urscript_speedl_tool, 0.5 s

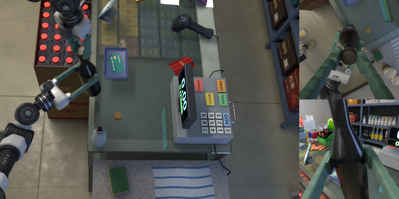R -44 1144 595, 73 1 68, 68 -16 -72, 60. L -64 1017 605, 15 99 -7, 81 -16 -57, 30. Camera 2309, 14 91 40, 99 -15 0

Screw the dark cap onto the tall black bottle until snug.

speedl(in_tool([0.000, 0.000, 0.000, 0.00, 0.00, 0.00]), a=5) # right
rq_move(151) # right
speedl(in_tool([0.000, 0.000, 0.000, 0.01, 0.00, 0.46]), a=5) # left
rq_move(252) # left
